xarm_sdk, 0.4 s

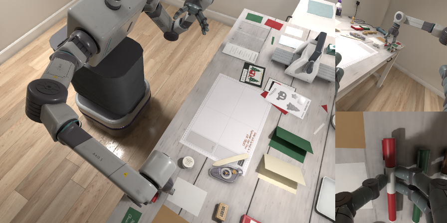R 738 -512 776, 0 1 -100, -100 -3 0, 8, tips 0 -13 145, 12 12 146, -12 12 147. L 519 125 956, 37 -93 -7, -85 -37 37, 126, tips 0 75 145, 12 -74 147, -12 -74 147. Camera 833 -644 1560, -25 45 -86, 87 50 1
right.set_servo_cartesian([738.1, -511.7, 775.7, -179.9, 0.4, -88.6])
right.set_gripper_position(55)
right.move_thumb(0.0, -13.1, 145.3)
right.move_index(11.5, 12.5, 146.3)
right.move_middle(-11.5, 12.0, 146.6)
left.set_servo_cartesian([519.0, 124.5, 956.4, 101.0, -67.6, 11.3])
left.set_gripper_position(850)
left.move_thumb(0.0, 75.2, 145.4)
left.move_index(11.5, -74.1, 146.5)
left.move_middle(-11.5, -74.1, 146.5)

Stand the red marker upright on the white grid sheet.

right.set_servo_cartesian([738.2, -511.8, 815.3, -179.9, 0.4, -88.6])
right.set_gripper_position(0)
right.move_thumb(0.0, -5.2, 142.4)
right.move_index(11.5, 5.5, 144.3)
right.move_middle(-11.5, 6.3, 144.4)
left.set_servo_cartesian([518.6, 124.9, 956.5, 100.8, -67.7, 11.6])
